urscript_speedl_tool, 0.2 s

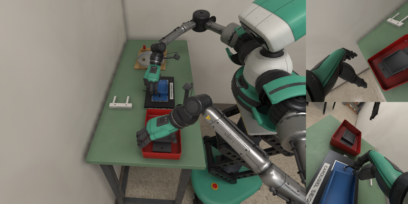R -3 623 701, -5 99 -10, -25 -10 -96, 0, tips 16 38 124, 25 53 126, 6 53 125, -10 43 56, -22 42 51. L 8 527 344, 0 100 0, 100 0 -8, 96, tips 15 10 124, 21 -102 125, 4 -104 125, -12 -104 121, -28 -102 104. Base. Camera 695, -1 71 71, 100 2 0

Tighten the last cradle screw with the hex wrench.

speedl(in_tool([0.005, -0.031, -0.005, 0.04, -0.04, 1.29]), a=5) # right
rq_move(255) # right
set_thumb([0.000, 0.000, 0.000]) # right
set_index([0.000, 0.000, 0.000]) # right
set_middle([0.000, 0.000, 0.000]) # right
set_ring([0.000, 0.000, 0.000]) # right
set_little([0.000, 0.000, 0.000]) # right
speedl(in_tool([0.000, 0.000, 0.000, 0.00, 0.00, 0.00]), a=5) # left
rq_move(0) # left
set_thumb([0.000, 0.000, 0.000]) # left
set_index([0.000, 0.000, 0.000]) # left
set_middle([0.000, 0.000, 0.000]) # left
set_ring([0.000, 0.000, 0.000]) # left
set_little([0.000, 0.000, 0.000]) # left
set_base([0.000, 0.000, 0.00])
